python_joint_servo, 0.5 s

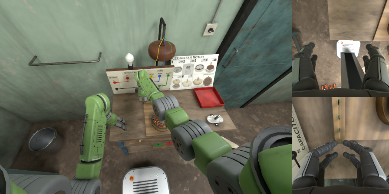R joints -16 46 13 23 150 99 -14, 643 -39 75, 0 0 -100, -100 1 0, 13, tips 18 -14 147, 18 14 147, -18 14 147, -18 -14 147. L joints -7 -48 85 76 118 150 -144, 381 160 187, 0 0 -100, 0 -100 0, 126, tips 18 74 147, 18 -74 147, -18 -74 147, -18 74 147. Torso joints 789. Base. Camera 107 -7 828, 59 -6 -80, -11 -99 0
right.servo_j([-0.275, 0.808, 0.222, 0.407, 2.613, 1.723, -0.247])
right.gripper.move(0.013)
right.move_thumb(0.018, -0.014, 0.147)
right.move_index(0.018, 0.014, 0.147)
right.move_middle(-0.018, 0.014, 0.147)
right.move_ring(-0.018, -0.014, 0.147)
left.servo_j([-0.128, -0.833, 1.489, 1.325, 2.063, 2.617, -2.521])
left.gripper.move(0.126)
left.move_thumb(0.018, 0.074, 0.147)
left.move_index(0.018, -0.074, 0.147)
left.move_middle(-0.018, -0.074, 0.147)
left.move_ring(-0.018, 0.074, 0.147)
torso.move(0.789)
base.move(0.000, 0.000, 0.000)

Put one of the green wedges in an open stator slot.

right.servo_j([-0.271, 0.801, 0.230, 0.411, 2.611, 1.728, -0.252])
right.gripper.move(0.012)
right.move_thumb(0.018, -0.015, 0.146)
right.move_middle(-0.018, 0.015, 0.147)
right.move_ring(-0.018, -0.015, 0.147)
